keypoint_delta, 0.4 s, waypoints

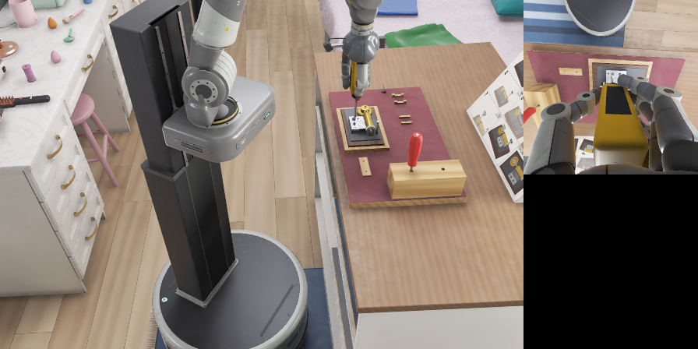R 226 850 1262, 0 100 0, -2 0 100, 36, tips 0 -26 175, 30 19 176, 0 34 179, -30 20 177. Base. Camera 1066, -4 68 73, 100 6 0

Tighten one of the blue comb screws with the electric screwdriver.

R500501499500501517501501486t500512496i500501500m500478494r500499500
